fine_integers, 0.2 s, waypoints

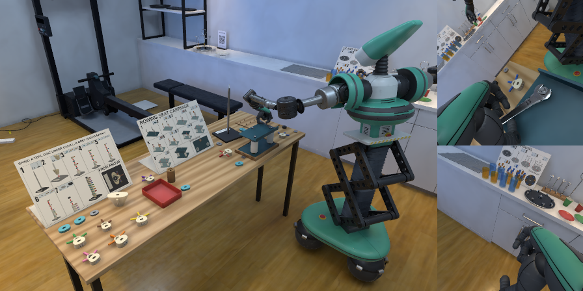R 546 -363 169, 27 22 -94, 64 -77 1, 34, tips 16 13 110, 15 80 110, 6 44 74, -10 40 66, -21 39 60. L 389 464 117, 0 0 -100, -14 99 0, 10, tips 18 -29 106, 18 -65 108, 7 -43 74, -10 -40 66, -21 -39 59. Base. Camera -1167 1261 940, 83 -27 -49, -30 -95 1
54636,-36253,16920,-28080,-10144,-5035,3395,1554,1295,10971,1524,8001,11028,610,4377,7445,-997,4003,6595,-2105,3935,5956,38874,46357,11682,2143,-31308,61,982,1752,-2922,10598,1765,-6472,10771,651,-4335,7438,-979,-4049,6607,-2117,-3948,5900,0,0,0

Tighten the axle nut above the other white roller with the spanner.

54645,-36255,16929,-28078,-10140,-5035,3401,1558,1303,10967,1515,7986,11023,629,4368,7480,-1002,4011,6521,-2147,3926,5893,38904,45822,11647,1185,-31356,60,967,1745,-2861,10668,1728,-6496,10750,650,-4343,7457,-981,-4049,6611,-2126,-3866,5971,-5,1,0
